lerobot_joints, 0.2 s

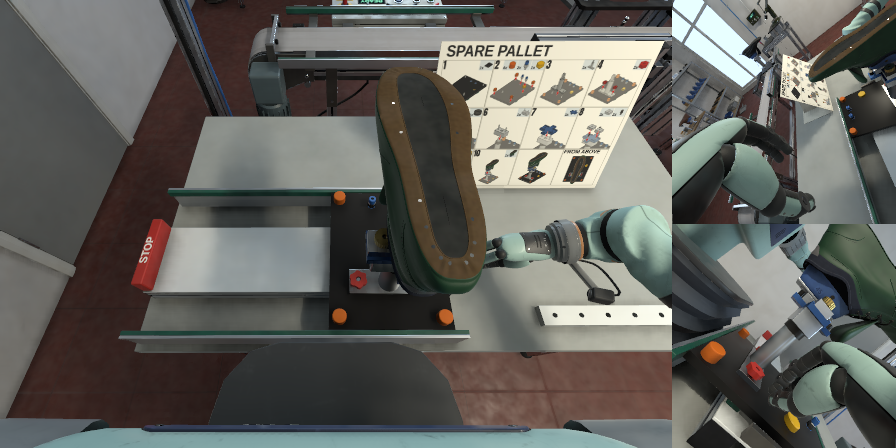R joints -3 65 -11 116 147 -71 -65, 307 -231 114, 3 52 -86, 3 86 52, 0, tips 13 38 104, 18 45 105, 3 41 105. L joints 91 81 -41 94 152 -107 19, 457 249 480, 0 0 -100, -50 87 0, 46, tips 13 -10 105, 20 -68 106, 5 -69 105. Torso joints 257. Base. Head 0 54. Camera 120 -1 586, 49 0 -87, 0 -100 0
{"right_j1.pos": -2.6, "right_j2.pos": 65.2, "right_j3.pos": -10.5, "right_j4.pos": 116.0, "right_j5.pos": 146.8, "right_j6.pos": -70.7, "right_j7.pos": -65.2, "right_grip.pos": 0, "right_thumb_x.pos": 12.7, "right_thumb_y.pos": 37.6, "right_thumb_z.pos": 104.0, "right_index_x.pos": 18.1, "right_index_y.pos": 45.4, "right_index_z.pos": 105.2, "right_middle_x.pos": 3.2, "right_middle_y.pos": 41.5, "right_middle_z.pos": 104.8, "left_j1.pos": 90.7, "left_j2.pos": 80.7, "left_j3.pos": -41.5, "left_j4.pos": 93.7, "left_j5.pos": 152.2, "left_j6.pos": -106.5, "left_j7.pos": 19.0, "left_grip.pos": 57, "left_thumb_x.pos": 13.1, "left_thumb_y.pos": -9.8, "left_thumb_z.pos": 104.8, "left_index_x.pos": 20.0, "left_index_y.pos": -68.4, "left_index_z.pos": 105.8, "left_middle_x.pos": 5.1, "left_middle_y.pos": -68.8, "left_middle_z.pos": 105.2, "t1.pos": 257.4, "forward.pos": 0.0, "left.pos": 0.0, "turn_left.pos": 0.0, "pan.pos": 0.1, "tilt.pos": 54.3}

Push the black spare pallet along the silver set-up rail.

{"right_j1.pos": -2.8, "right_j2.pos": 62.7, "right_j3.pos": -12.0, "right_j4.pos": 113.2, "right_j5.pos": 148.7, "right_j6.pos": -74.3, "right_j7.pos": -68.2, "right_grip.pos": 0, "right_thumb_x.pos": 13.4, "right_thumb_y.pos": 41.1, "right_thumb_z.pos": 102.9, "right_index_x.pos": 17.7, "right_index_y.pos": 43.5, "right_index_z.pos": 104.8, "right_middle_x.pos": 3.3, "right_middle_y.pos": 40.3, "right_middle_z.pos": 104.3, "left_j1.pos": 90.6, "left_j2.pos": 80.7, "left_j3.pos": -41.5, "left_j4.pos": 93.8, "left_j5.pos": 152.2, "left_j6.pos": -106.5, "left_j7.pos": 19.0, "left_grip.pos": 57, "left_thumb_x.pos": 13.0, "left_thumb_y.pos": -9.9, "left_thumb_z.pos": 104.8, "left_index_x.pos": 20.0, "left_index_y.pos": -68.5, "left_index_z.pos": 105.8, "left_middle_x.pos": 5.1, "left_middle_y.pos": -68.9, "left_middle_z.pos": 105.2, "t1.pos": 257.5, "forward.pos": 0.0, "left.pos": -0.1, "turn_left.pos": 0.0, "pan.pos": 0.1, "tilt.pos": 54.3}
